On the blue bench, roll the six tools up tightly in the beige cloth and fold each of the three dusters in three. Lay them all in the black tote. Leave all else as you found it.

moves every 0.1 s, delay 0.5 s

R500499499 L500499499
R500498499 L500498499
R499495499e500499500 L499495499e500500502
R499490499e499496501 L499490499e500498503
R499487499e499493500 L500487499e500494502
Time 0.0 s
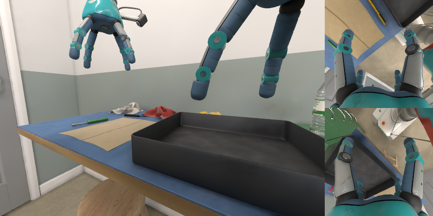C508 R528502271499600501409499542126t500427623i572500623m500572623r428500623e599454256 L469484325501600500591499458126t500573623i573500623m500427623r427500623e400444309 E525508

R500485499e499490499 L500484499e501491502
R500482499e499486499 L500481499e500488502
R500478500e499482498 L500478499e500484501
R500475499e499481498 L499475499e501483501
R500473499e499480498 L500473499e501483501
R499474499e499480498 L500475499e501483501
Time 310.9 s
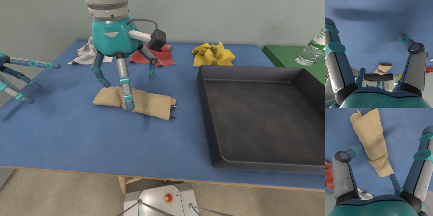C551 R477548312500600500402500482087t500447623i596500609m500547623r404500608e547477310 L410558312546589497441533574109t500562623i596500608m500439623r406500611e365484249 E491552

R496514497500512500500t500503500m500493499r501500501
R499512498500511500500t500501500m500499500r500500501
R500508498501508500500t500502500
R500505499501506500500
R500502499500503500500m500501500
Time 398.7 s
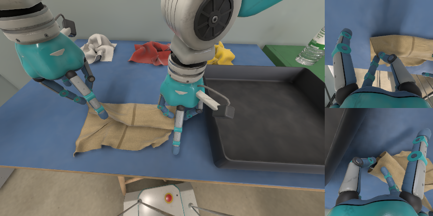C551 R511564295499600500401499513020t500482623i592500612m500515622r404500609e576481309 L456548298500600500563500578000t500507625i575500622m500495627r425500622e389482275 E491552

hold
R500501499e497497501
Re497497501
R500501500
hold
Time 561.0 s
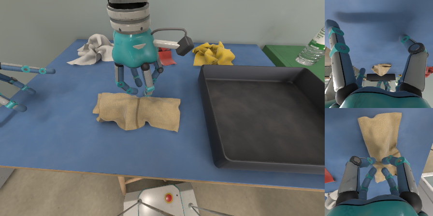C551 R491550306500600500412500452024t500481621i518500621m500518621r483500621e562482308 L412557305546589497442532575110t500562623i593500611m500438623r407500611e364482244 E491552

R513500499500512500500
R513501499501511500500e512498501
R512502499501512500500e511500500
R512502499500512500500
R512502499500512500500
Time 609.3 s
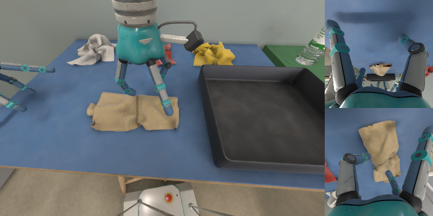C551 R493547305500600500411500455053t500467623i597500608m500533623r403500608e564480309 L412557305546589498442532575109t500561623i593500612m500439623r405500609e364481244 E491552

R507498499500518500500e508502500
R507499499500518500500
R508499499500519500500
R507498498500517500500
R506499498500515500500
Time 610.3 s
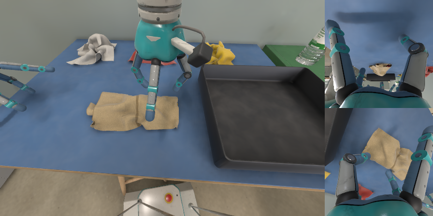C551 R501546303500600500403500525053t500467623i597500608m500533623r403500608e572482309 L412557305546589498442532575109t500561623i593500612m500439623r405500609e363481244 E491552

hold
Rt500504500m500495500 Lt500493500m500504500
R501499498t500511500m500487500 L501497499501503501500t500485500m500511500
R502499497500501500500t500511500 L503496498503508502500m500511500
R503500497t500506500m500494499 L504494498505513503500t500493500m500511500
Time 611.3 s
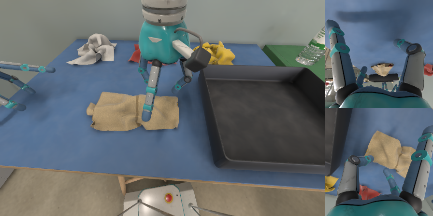C551 R503547303500600500405500532031t500478623i597500608m500522623r403500608e573483308 L413555304543590496450527582085t500548623i593500612m500449623r405500609e364480245 E491552

R503501495t500506498i499500500m500491496r501500500 L510492497508518504500t500488500m500512500
R503500495500501500500t500491506i502500498m500515508r498500498 L510493496508517504500t500488500m500513500
R502500494500502500500i503500497r497500497 L509495496506517505500t500487500m500508500
R502501495i502500498r498500498 L509496496505518505500t500487500m500506500
R502501495500501500500i502500498r498500498 L511497496504518505500t500497499m500505498
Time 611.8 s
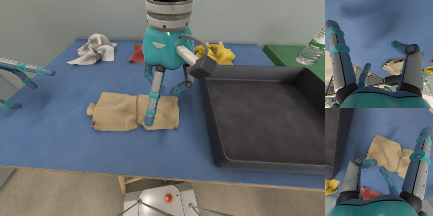C551 R504548300500600500406500535001t500490617i594500610m500504615r406500610e575484308 L416552303535594496479511597061t500541623i593500612m500466623r405500609e364478246 E491552

R502501495 L513497495503518505500t500494497i502500498m500513495r501500500
R503501494501501500500i502500498r498500498 L514497495503518506500t500497499i503500497m500503499r499500499
R503501495i502500498r498500498 L516498494503519506500t500492498i502500498m500508497r501500500
R502502495500501500500i502500498r498500498 L517498494503518505500t500489496i499500500m500511494r502500501
R502502495500502500500 L517498493503518505500t500500501i504500496m500496502r497500497
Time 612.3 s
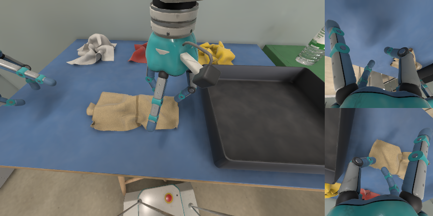C551 R506549297500600500407500537024t500481623i592500612m500518623r408500612e576485308 L422550301524597497516499599030t500524623i593500612m500480623r405500609e365477249 E491552

R502502495 L516497494503518506500t500504503m500492504r498500498
R502502495500501500500i504500497r496500497 L516497494503518506500i508500493e511499515
R502502496 L516499494503518505500e510497514
R502503496 L515499494503518505500e511501513
R501503496i503500497r497500497 L515500494503517505500i503500497e512503513
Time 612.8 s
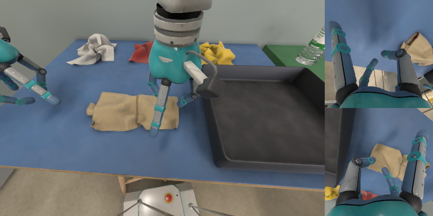C551 R507550295500600500408500539024t500481623i590500614m500519623r410500614e576486307 L430549298512599496549498587014t500515621i590500614m500488620r409500613e369477256 E491552

R501503496i503500497r497500497 L517501494502515503500
R501503496i503500497r497500497 L518502494501513502500
R501503497r498500498 L518504494501511501500
R501504497 L518505494500510500500i502500499
R501504497 L518505494500509500500
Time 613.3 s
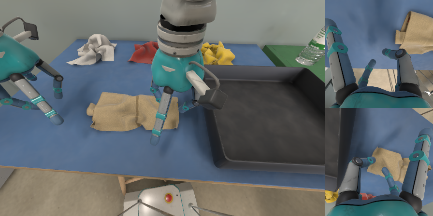C551 R508552293500600500408500540024t500481623i593500611m500519623r406500611e577488307 L438550296501600499574500568025t500520623i596500609m500481623r410500614e376477264 E491552

R501504497r498500498 L518506494500510500500
R501504497r496500496 L518506495500510500500
R501503497 L517505496500509500500
R501503497 L515504496500508499500
R501502498 L511504496500506499500
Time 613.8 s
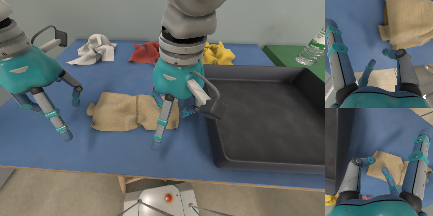C551 R508555292500600500408500540024t500481623i593500611m500519623r408500612e577489306 L449553293499600500587500549025t500520623i595500609m500481623r410500614e383481270 E491552

L508503496500504500500
R500500499
L501499499500501500500
hold
L500498500
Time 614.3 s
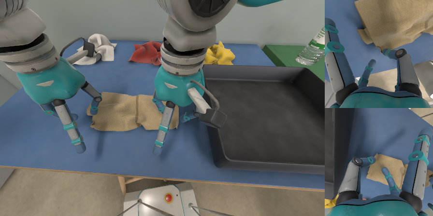C551 R506558293500600500408500539024t500481623i593500611m500519623r408500612e575492309 L454557293500600500593500536025t500520623i596500608m500481623r410500614e387485274 E491552

L500499500
R501503499 L501504499
R501509499 L501509498
R501514499 L502513499
R501516500 L502516499
R502514500 L501514499
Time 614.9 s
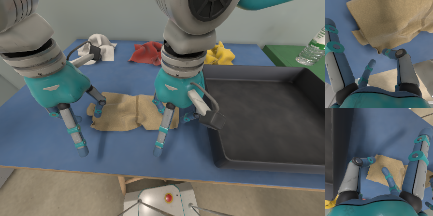C551 R509558290500600500408500540024t500481623i593500611m500519623r408500612e577491305 L457556291500600500594500533025t500520623i596500608m500481623r410500614e390485274 E491552

R501509499 L501509499
R501504499 L501504499
hold
hold
Rt500505500m500497501 Lt500496500m500504500r494500495
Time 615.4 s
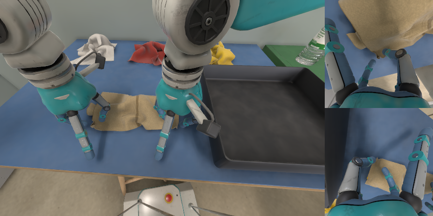C551 R509565290500600500408500540024t500481623i593500611m500519623r408500612e578495304 L458563291500600499594500534025t500520623i596500608m500481623r410500614e391489273 E491552

Rm500496501 Lt500495500m500505500
Rt500506500m500496501 Lt500495500m500505500
Rt500506500m500495500 Lt500495500m500505500r497500497
Rt500506500m500495500 Lt500495500m500505500
Rt500506500m500495500 Lt500495500m500505500
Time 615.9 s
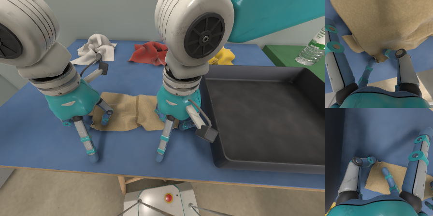C551 R509566290500600500408500540023t500482623i593500611m500518623r408500612e578496303 L458565291500600500594500533024t500519623i596500608m500481623r409500613e392490273 E491552

Rt500506499m500495500 Lt500495500m500506500
Rt500506499m500495500 Lt500495500m500506500
Rt500505500m500495500 Lt500495500m500506500
Rt500505500m500499500 L500500499t500495500m500506500
Rm500498499 Lt500494499m500508501
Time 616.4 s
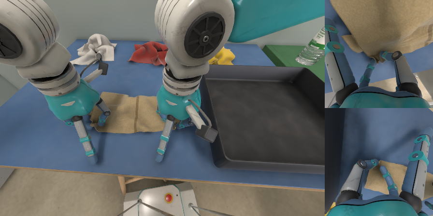C551 R509566290500600500408500540006t500491624i593500611m500511623r408500612e578496303 L458565290500600500594500534008t500510623i596500608m500488623r407500611e392490273 E491552

Rt500508495i502500498m500489494r497500497 Lt500499499m500509500
Rt500512492i499500500m500481490r499500499 Lt500493496m500510496
Rt500516489i496500503m500476485r502500502 Lt500486493i497500503m500516490r499500499
Ri495500504r504500503 Lt500481489i495500504m500522484r502500501
Ri496500503r504500503 Lt500480488i495500504m500525482r504500503
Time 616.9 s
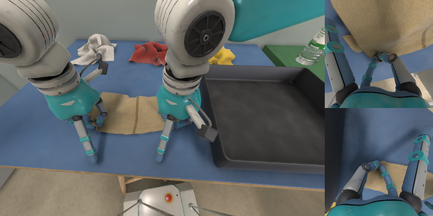C551 R509566290500600500408500540001t500496625i594500611m500510624r408500612e578496304 L458565291500600500594500533000t500507625i596500608m500493626r407500611e392490273 E491552

Rr504500503 Li495500504r504500503
Ri498500501r504500503 Lt500482489i495500504m500526483r503500502
Rr503500502 Li495500504
Ri498500501 Li494500504
Ri497500502 Li494500504r499500499
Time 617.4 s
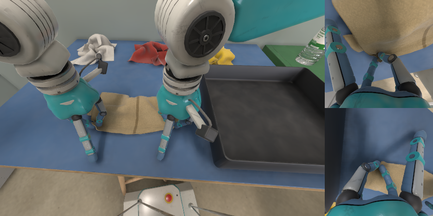C551 R509566290500600500408500540000t500495624i587500616m500508624r412500615e578496304 L458564291500600500594500534000t500506625i592500612m500494626r411500615e392490273 E491552

Ri496500502 Li495500503
Li495500503
Lr497500498
Ri497500501 Li497500502
Ri496500502
